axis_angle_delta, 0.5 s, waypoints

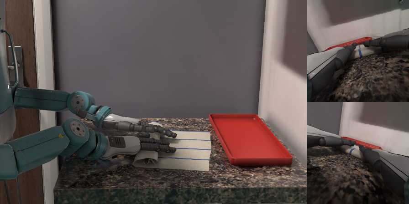R 424 114 36, 24 53 -81, 95 5 31, 31, tips 56 103 74, 26 144 97, 5 155 100. L 438 172 39, 33 -48 -81, -94 -10 -32, 30, tips 56 -104 75, 27 -143 97, 7 -155 100. Base. Camera 435 -1015 518, 3 96 -27, 100 -3 1

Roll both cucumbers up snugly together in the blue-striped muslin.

right position: 1.9 -0.1 2.1; rotation: 0.44 0.90 -0.02 0.9; gripper: 2.9; index: 0.0 0.0 0.0; middle: -0.2 -0.3 0.2
left position: 1.8 -0.1 1.9; rotation: -0.14 0.99 -0.04 1.6; gripper: 2.9; thumb: 0.0 0.0 0.0; index: 0.0 0.0 0.0; middle: -0.6 0.4 0.5
base: 0.0 0.0 0.0
